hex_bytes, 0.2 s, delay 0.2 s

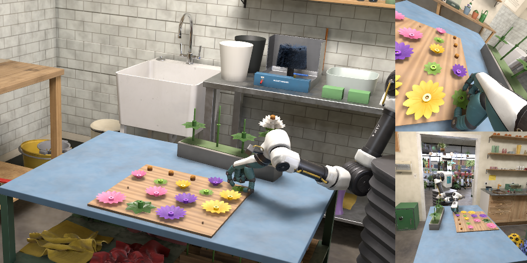R 182 793 1778, -14 98 -11, -65 0 76, 28, tips 17 17 107, 16 76 108, 7 43 70, -10 40 62, -21 39 56. Base. Camera 1702, 2 32 95, 100 -6 0

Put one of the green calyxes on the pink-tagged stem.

81C803740800800800DD88008008008008008008008017F18018007F37FA7FD7EE800800800
